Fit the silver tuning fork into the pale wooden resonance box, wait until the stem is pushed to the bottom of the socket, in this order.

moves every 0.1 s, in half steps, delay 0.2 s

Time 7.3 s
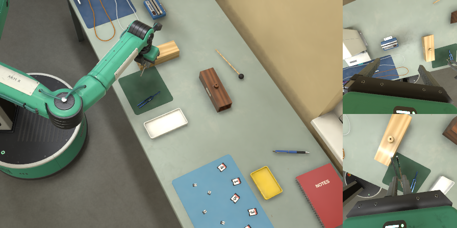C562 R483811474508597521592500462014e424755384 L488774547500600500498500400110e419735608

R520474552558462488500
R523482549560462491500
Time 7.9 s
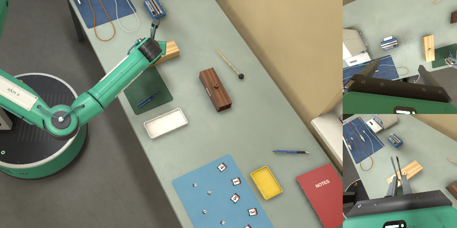C562 R490804489497566576600500503014e420775388 L488774547500600500498500400110e419735608

R517524523536478505500
R510528517519490502500
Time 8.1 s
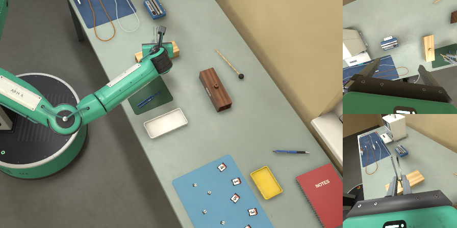C562 R492805492485549586599501517014e421781397 L488774547500600500498500400110e419735608

R502520510506496499500
hold
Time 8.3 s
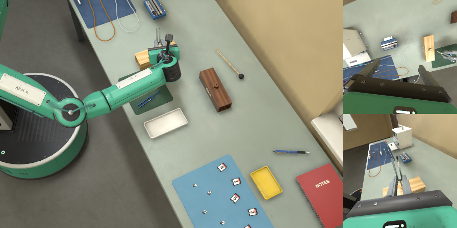C562 R494808494478538590597501523014e422783404 L488774547500600500498500400110e419735608

hold
hold
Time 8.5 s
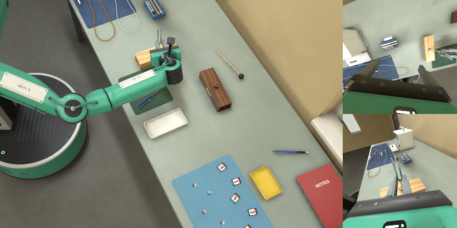C562 R495810495477537590597500525014e422784405 L488774547500600500498500400110e419735608

hold
hold
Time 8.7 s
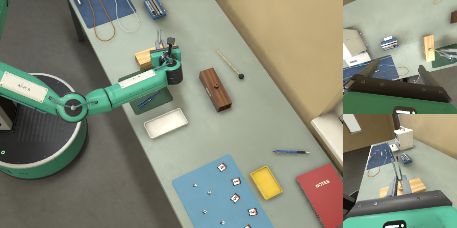C562 R495810495477537590597500525014e422784405 L488774547500600500498500400110e419735608

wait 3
R497498499
R494502501
R491504504
R491506504
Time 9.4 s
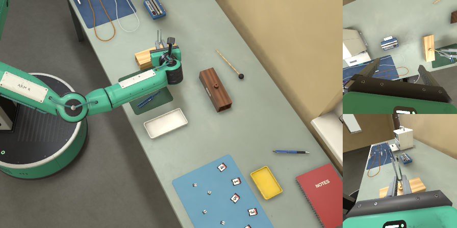C562 R495811495477537590597500525014e422784405 L488774547500600500498500400110e419735608

R491506504
R491508504
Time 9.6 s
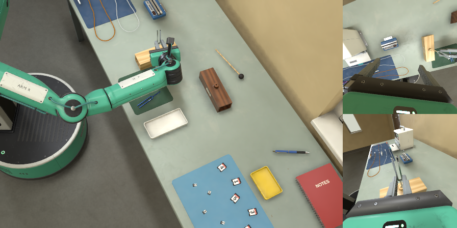C562 R494811496477537590597500525014e422785405 L488774547500600500498500400110e419735608

R491508504
R493506503
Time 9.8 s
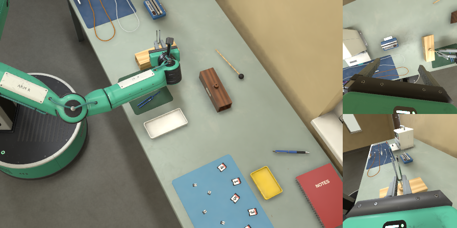C562 R493812497477537590597500525014e422785405 L488774547500600500498500400110e419735608

R493506503
R495506503
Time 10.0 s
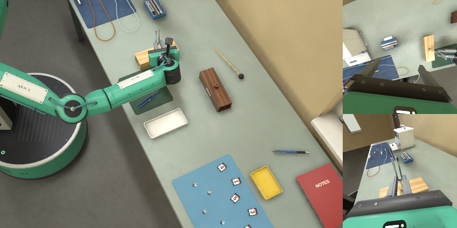C562 R493813497477537590597500525014e421786405 L488774547500600500498500400110e419735608

R496506502
R498506501
